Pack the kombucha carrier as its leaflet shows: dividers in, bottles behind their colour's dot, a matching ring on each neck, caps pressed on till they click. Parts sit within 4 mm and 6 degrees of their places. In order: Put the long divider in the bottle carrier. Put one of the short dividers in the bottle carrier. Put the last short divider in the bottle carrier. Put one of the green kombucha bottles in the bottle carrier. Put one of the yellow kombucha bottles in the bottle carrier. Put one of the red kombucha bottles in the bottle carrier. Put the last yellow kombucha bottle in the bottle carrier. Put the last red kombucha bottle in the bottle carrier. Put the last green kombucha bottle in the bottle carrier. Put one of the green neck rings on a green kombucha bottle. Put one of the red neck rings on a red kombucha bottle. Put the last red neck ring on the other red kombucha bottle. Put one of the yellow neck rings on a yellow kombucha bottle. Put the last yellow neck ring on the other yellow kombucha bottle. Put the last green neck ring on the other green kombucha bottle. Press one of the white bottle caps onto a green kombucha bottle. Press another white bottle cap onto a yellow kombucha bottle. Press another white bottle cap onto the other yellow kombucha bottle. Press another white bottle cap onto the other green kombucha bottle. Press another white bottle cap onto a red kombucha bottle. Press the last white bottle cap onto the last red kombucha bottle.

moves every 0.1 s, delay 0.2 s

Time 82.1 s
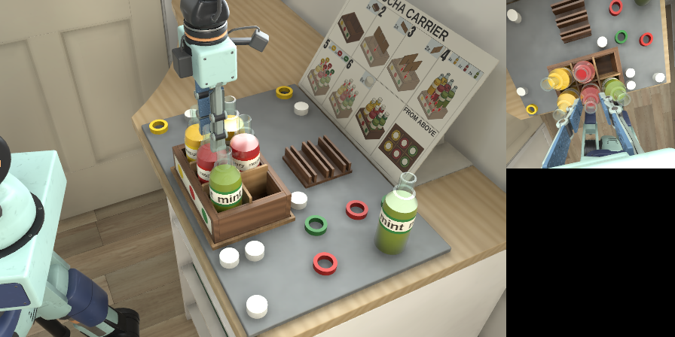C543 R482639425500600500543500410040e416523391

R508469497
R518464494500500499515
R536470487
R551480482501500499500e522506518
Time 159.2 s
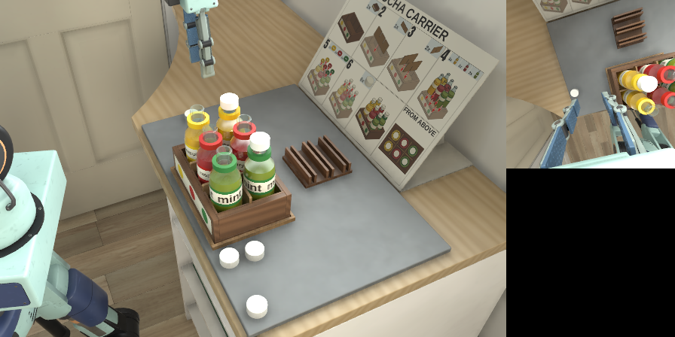C543 R473634477504600501543499410052e419528412

R488556523500500502500e510522533
R493553512501500502500e511521527
R497544505501500501500
R500531500
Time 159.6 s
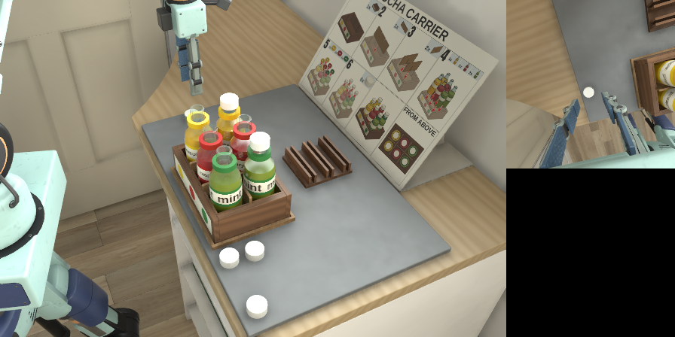C543 R466656490501600499543499410052e422538428

R501519500501500500500
R500509499
hold
hold
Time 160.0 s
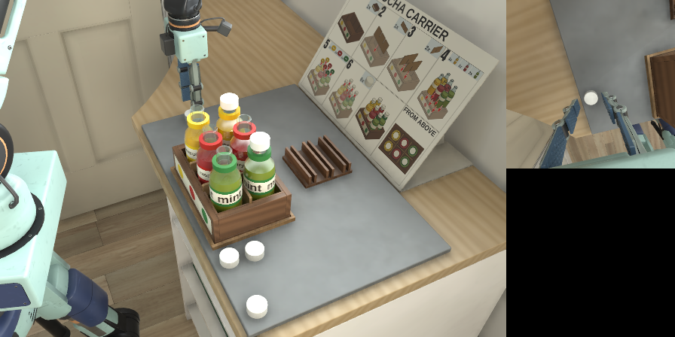C543 R465668491500600500543500410052e425543435

hold
hold
R500507500
R500514500
R500516499
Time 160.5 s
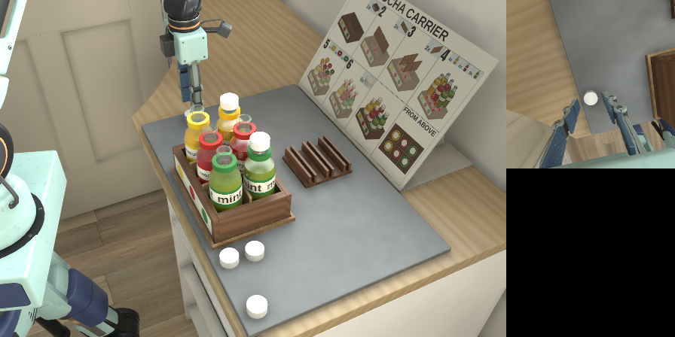C543 R465668490500600500543500410052e425543435

R500512499
R500506500
hold
hold
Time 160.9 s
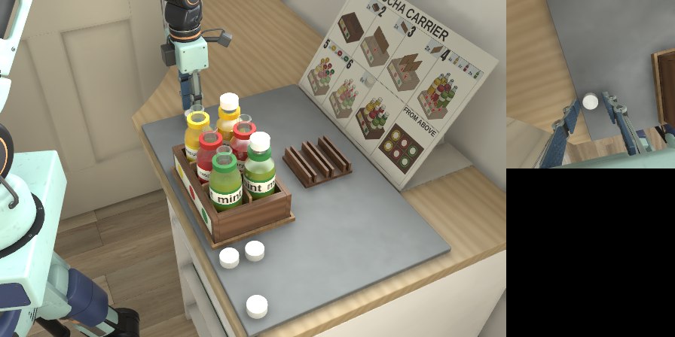C543 R465674490500600500543500410052e427546437

R500500500500500500468
hold
hold
R500501500
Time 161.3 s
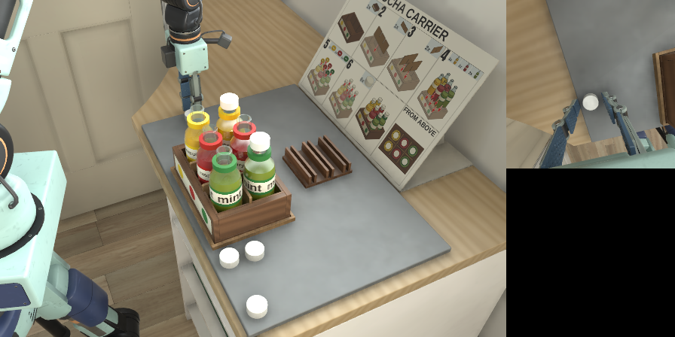C543 R465675490500600500543500410050e427546437

hold
hold
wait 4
R500492500
R500481499
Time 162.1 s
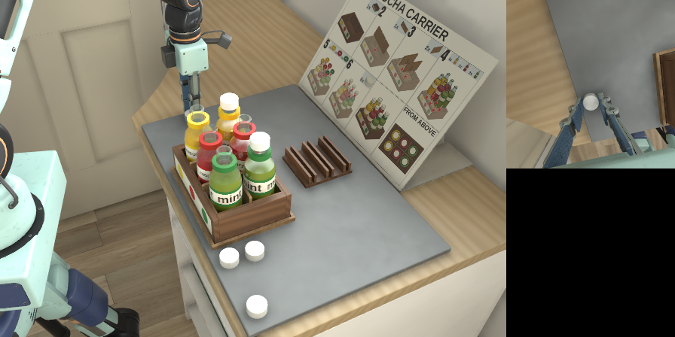C543 R465675490500600500543500410032e427546437

R501464497
R502451494
R503445486
R504446476
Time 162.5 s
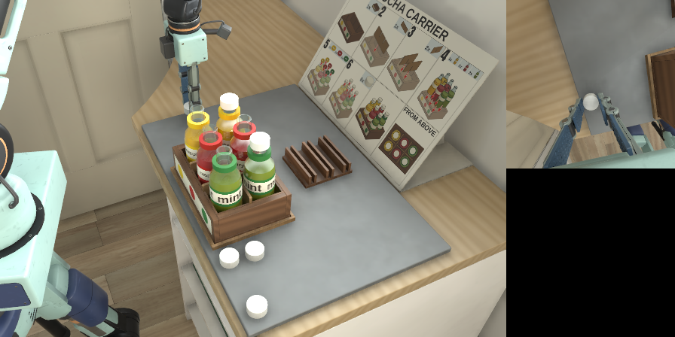C543 R465666490500600500543500410032e425542433

R506451465
R509457456
R510464450
R510470446
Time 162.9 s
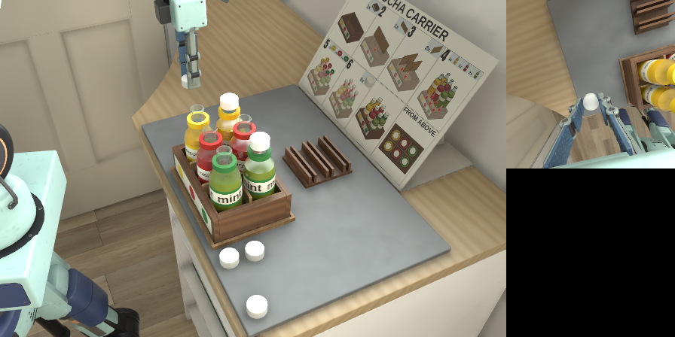C543 R467643480501600501543500410032e420531418

R510474444
R510478446
R509486452
R508496461
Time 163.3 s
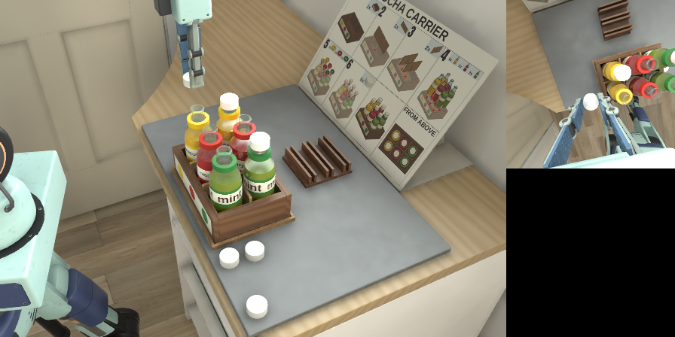C543 R472630457501600501543501410032e415524400

R505505476
R502510489
R500508498
hold
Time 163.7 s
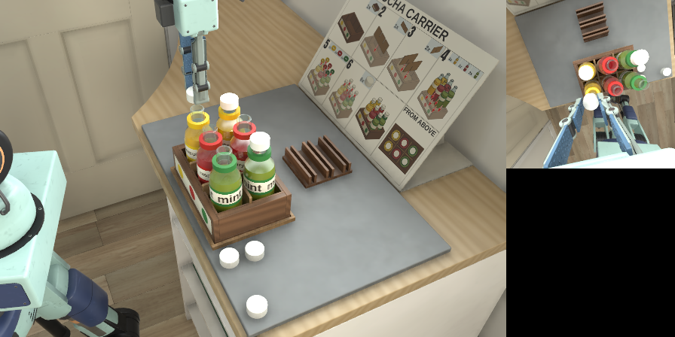C543 R475627440500600501543501410032e411522390

hold
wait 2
R501501500
R501503500
R500505500
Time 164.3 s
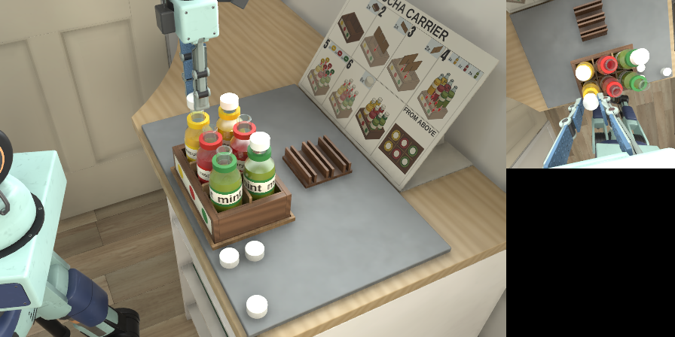C543 R475629440500600500543500410032e412522391

R499506500
R500505500
R500505500
R500506500
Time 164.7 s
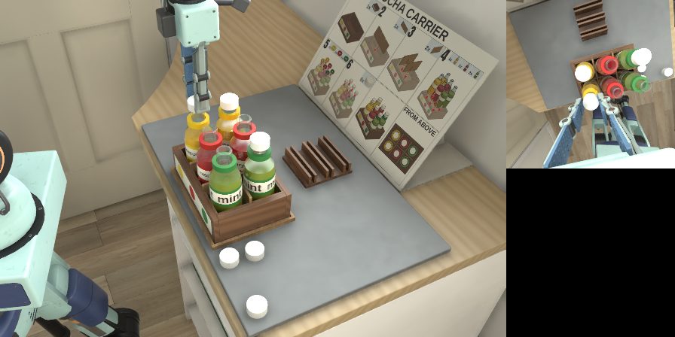C543 R475630440500600500543500410032e412522392

R500506500
R500505500
R500505500
R500505500
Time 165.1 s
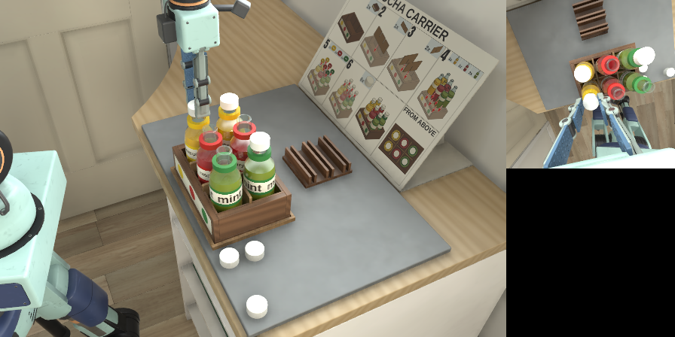C543 R475633440500600500543500410032e413522393

R500505500
R500505500
hold
hold
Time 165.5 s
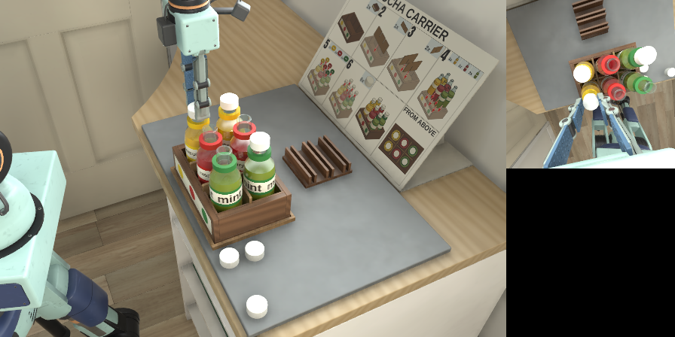C543 R475634440500600500543500410032e413523393

R500503500500500500514
R500501500500500500511
hold
hold
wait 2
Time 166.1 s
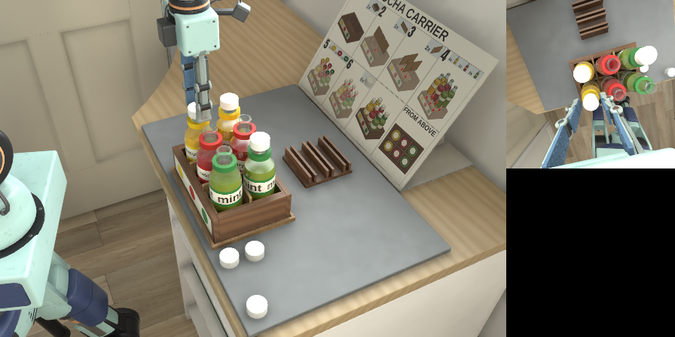C543 R475634440500600500543500410043e413523393

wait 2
R500491500
R500482498500500500509
R501477488
R501479474
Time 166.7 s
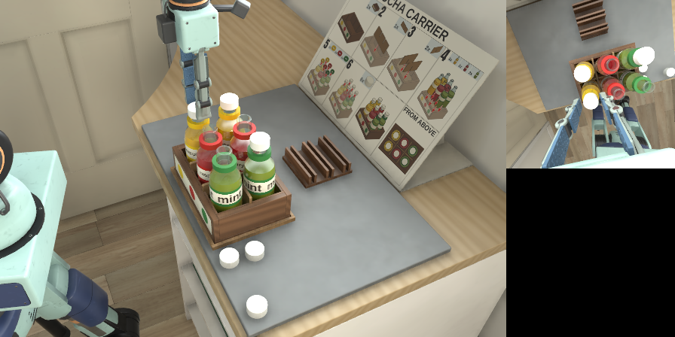C543 R475631440500600500543500410043e413522392

R502492458
R501508446
R503517442
R504521441
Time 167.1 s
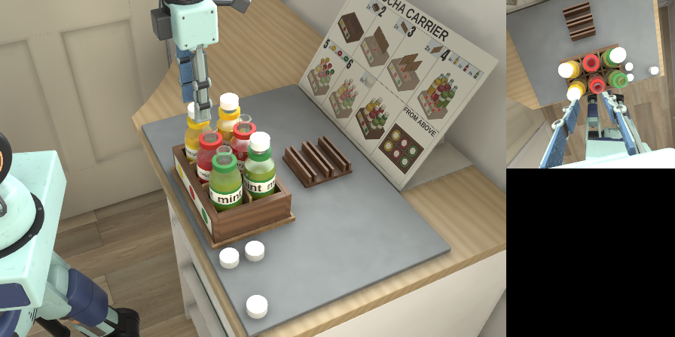C543 R476626426501600500543500410052e408521384

R509522442
R515522445
R522523446
R528523448499500500500
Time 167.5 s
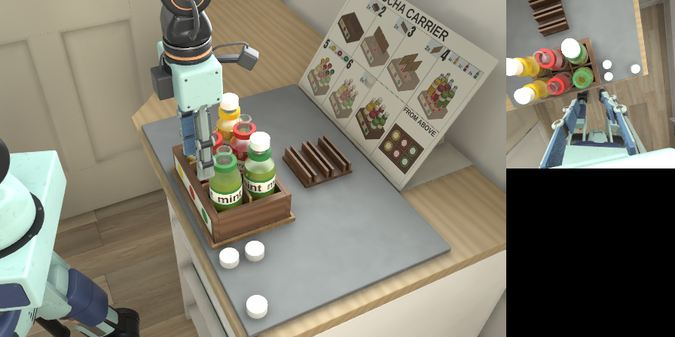C543 R479635401500600501543501410052e405521379

R533523451e542507525
R535525454
R532532459
R527539464
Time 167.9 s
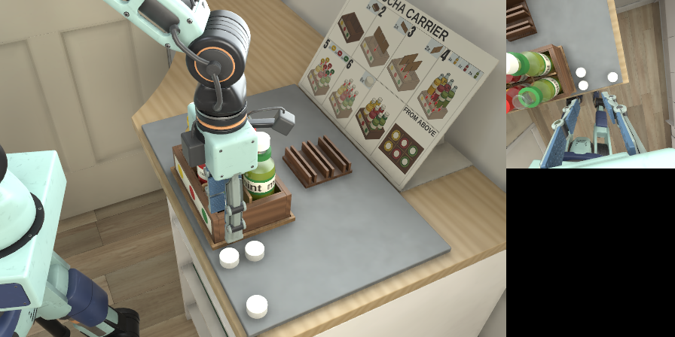C543 R491645379499600501543501410052e418523386

R519542475
R511539488
R505529496
R502519499
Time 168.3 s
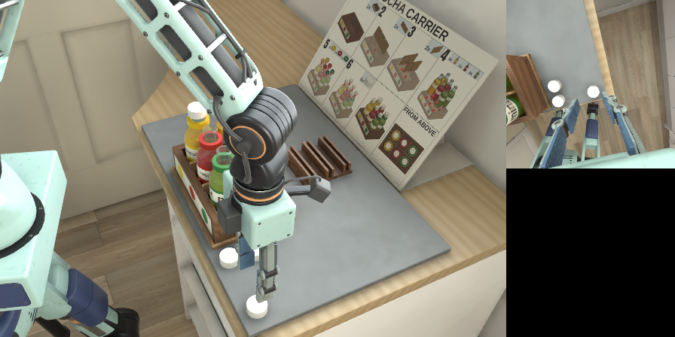C543 R501661365499600500543501410052e441531392

R500509500
hold
R500500501
hold
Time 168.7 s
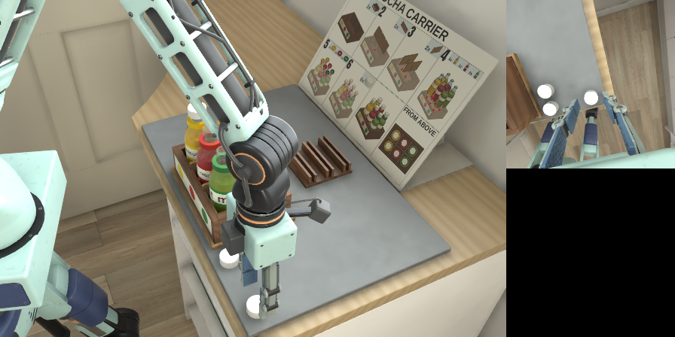C543 R502668365500600500543500410052e448535392

hold
R500507500
R500515499
R500516499
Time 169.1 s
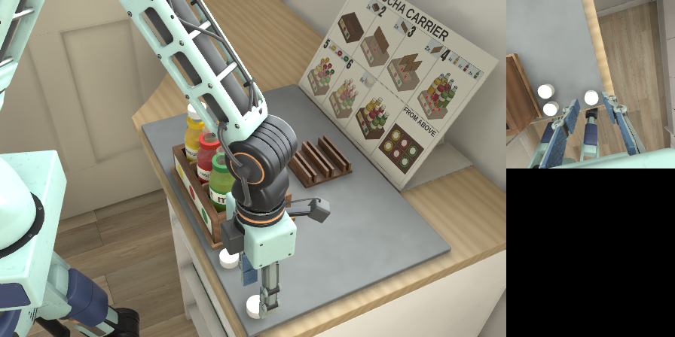C543 R502668365500600500543500410052e448534392

R500512499500500500468
R499507500
R500503500
hold
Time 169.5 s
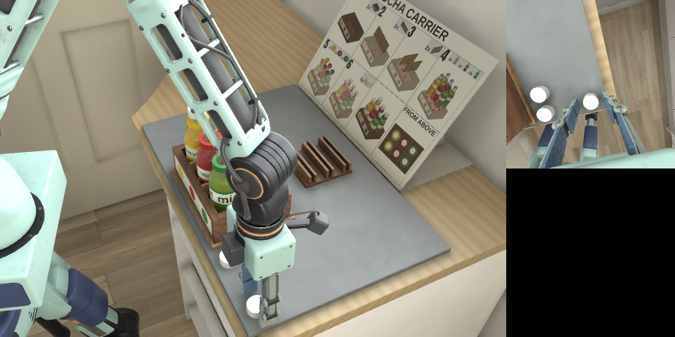C543 R502675365500600500543500410049e452537392

hold
hold
R500492500
R500482501
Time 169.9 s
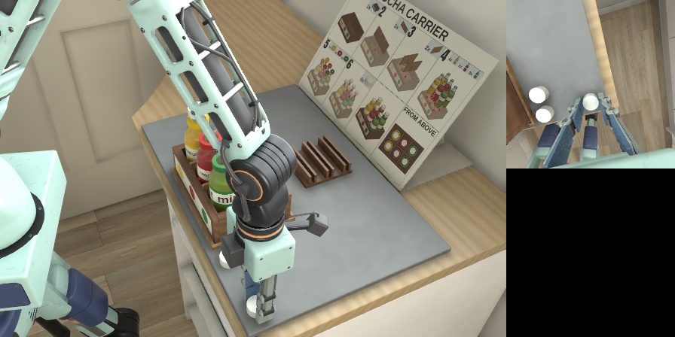C543 R502675365500600500543500410032e452537392

R500466502
R499453505
R496447513
R493446522
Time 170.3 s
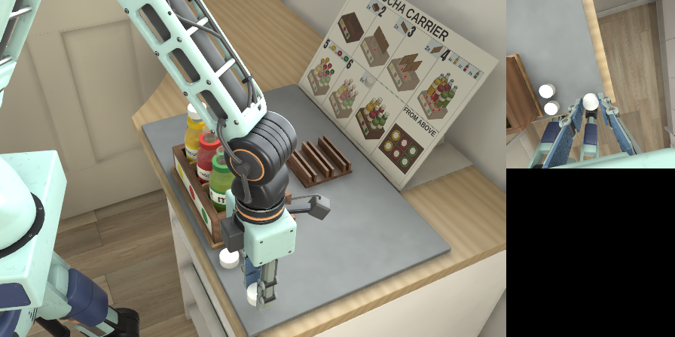C543 R502664365501600500543500410032e447534392

R491450532
R489455540
R488463545
R486468550
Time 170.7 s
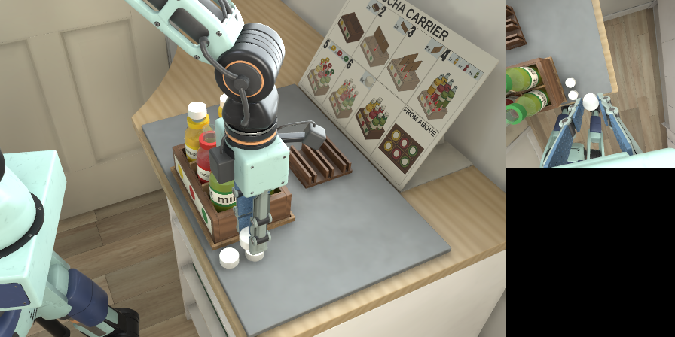C543 R499642376501600500543499410032e427525390

R485472552
R485476551
R487486546
R490496537
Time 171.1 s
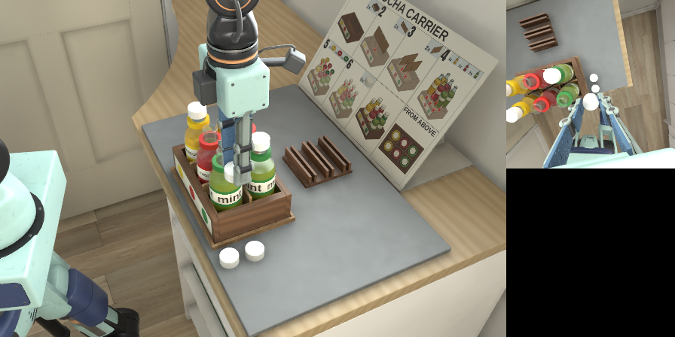C543 R493628397501600499543499410032e414522385

R494505522
R497509509
R499507502
hold
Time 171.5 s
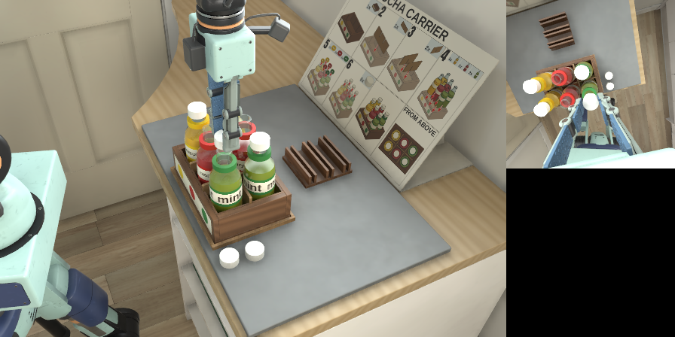C543 R489627411500600499543499410032e412522386

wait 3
R500501500
R500504501
R500505501
R500505500
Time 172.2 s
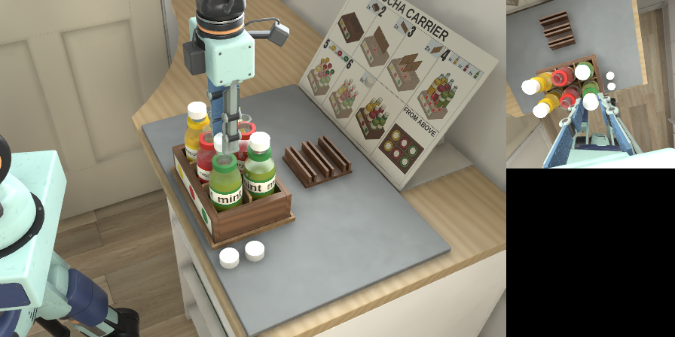C543 R489628411500600500543500410032e413522386

R500505500
R500506500
R500506500
R500507500
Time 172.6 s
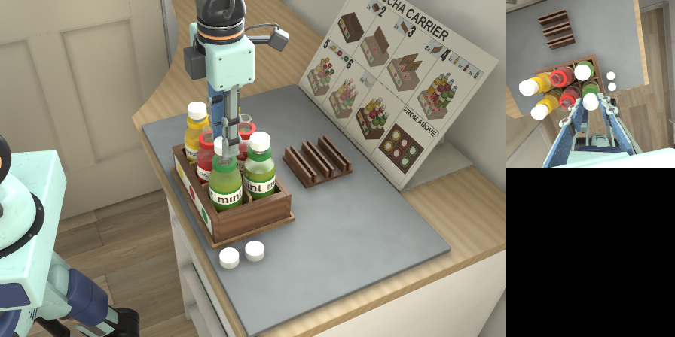C543 R489631411500600500543500410032e414522387

R500506500
R500506500
R500505500
R500505500
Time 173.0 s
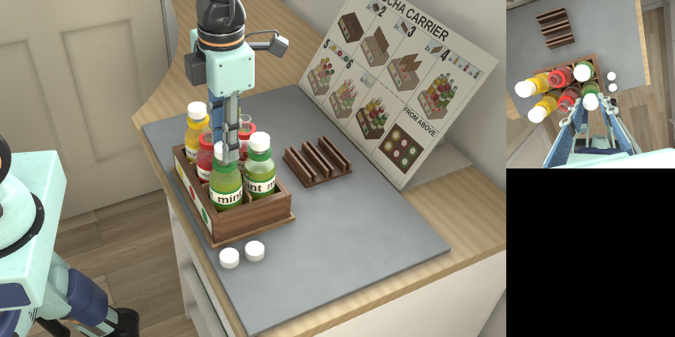C543 R488633411500600500543500410032e414522388

hold
hold
hold
R500503500500500500514
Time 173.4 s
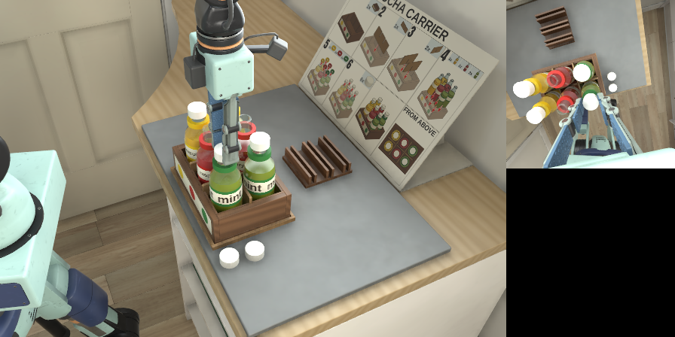C543 R488634411500600500543500410032e415522388

R501501500500500500510
hold
R500499500
hold
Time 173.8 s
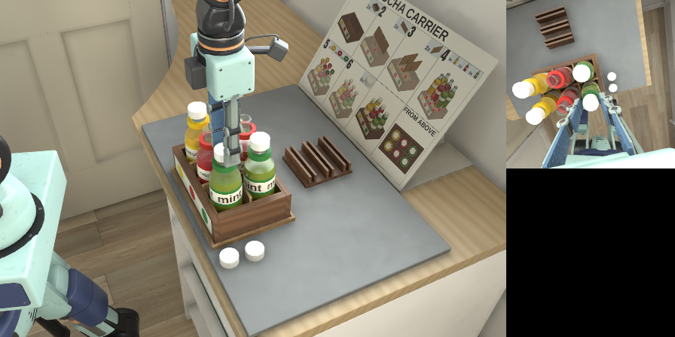C543 R489634411500600500543500410042e415522388

hold
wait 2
R500493500
R501485499500502501506
R504477495500506502500
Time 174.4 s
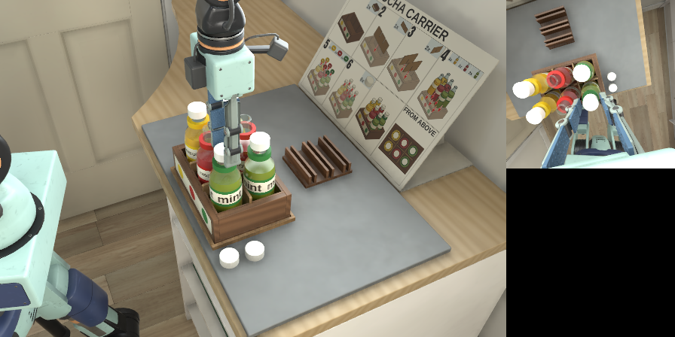C543 R489634411500600500543500410043e415522388

R509477488500511503500
R517489477500516504500
R523505470500520505500e524506518
R524520470500523505500
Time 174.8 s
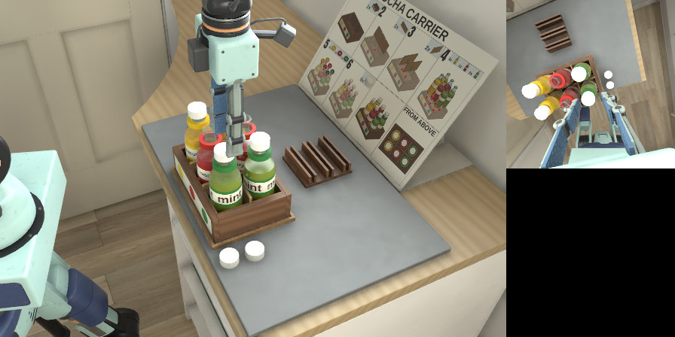C543 R490626409498600500535501406049e414522387

R520530474499525505500
R515542479499527506500
R511550485500528506500
R507554491500527505500
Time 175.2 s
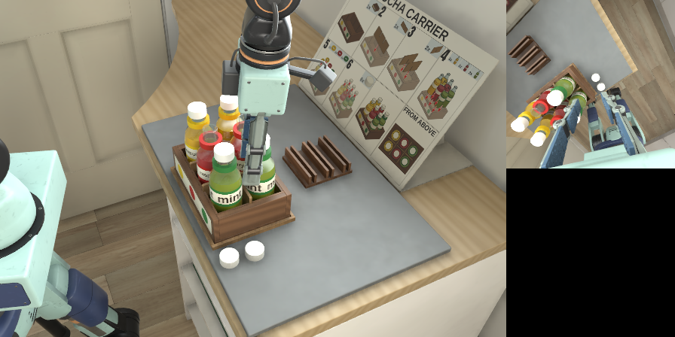C543 R500632396490599502502502400049e427526395

R503554495499523504500
R501548498499514503500e530521513
R500538500500506501500e521517510
R499525500
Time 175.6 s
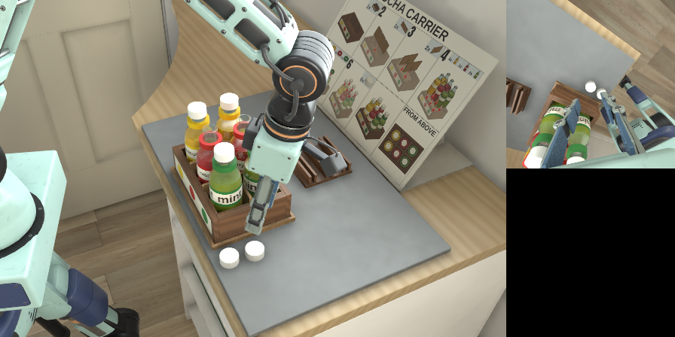C543 R503655392483598507464500407049e445536403

R499515500
R500507500500500499500
hold
hold
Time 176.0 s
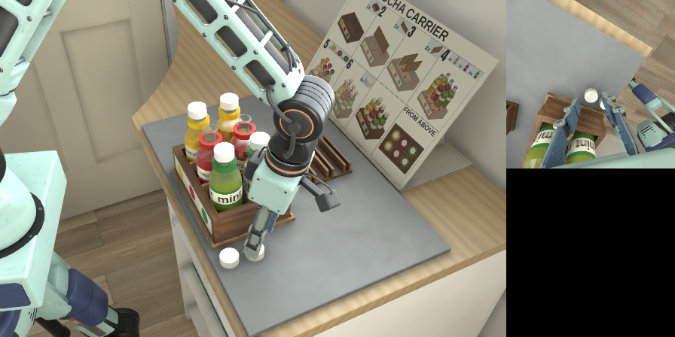C543 R503667392482598508459500409049e452541406

hold
hold
R500508499
R499515499
R499516499
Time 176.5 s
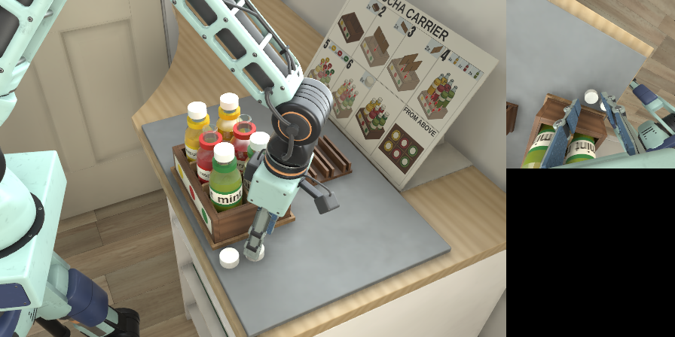C543 R503668392482598508459500409049e452541406

R499512500500500500471
R500508499
hold
hold
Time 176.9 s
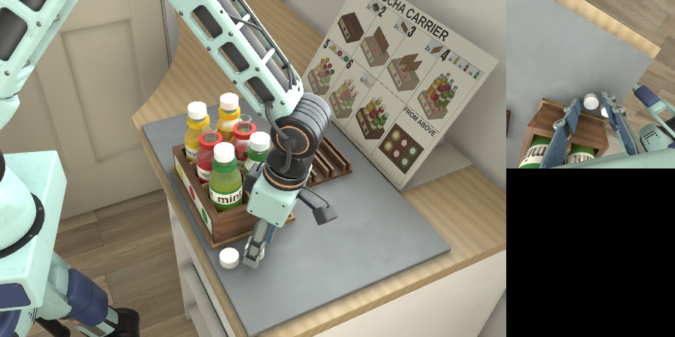C543 R503674391482598508459500409047e456544407

hold
R500500501
hold
hold
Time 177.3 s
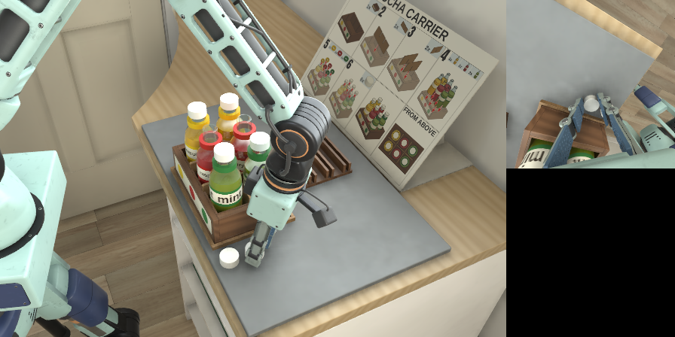C543 R503675391482598508459500409032e456544407

hold
R500491500
R500480500
R500463500
R500450500
